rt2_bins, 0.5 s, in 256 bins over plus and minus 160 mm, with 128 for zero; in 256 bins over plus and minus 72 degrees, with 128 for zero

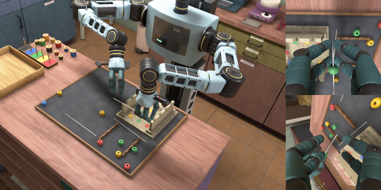R 498 4 166, 55 50 -67, -58 -35 -74, 32, tips 19 -24 131, 19 24 131, -19 24 131, -19 -24 131. L 515 172 143, 0 5 -100, 100 1 0, 0, tips 19 7 131, 19 -9 131, -19 -8 131, -19 7 131. Base. Camera 1174 576 949, -62 -41 -67, -61 79 8

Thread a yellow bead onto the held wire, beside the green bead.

0 141 102 107 81 113 150 182 128 128 128 128 128 128 128 128 128 128 128 128 128 128 128 128 128 128 255 128 128 128 128 128 128 128 128 128 128 128 128 128 128 128
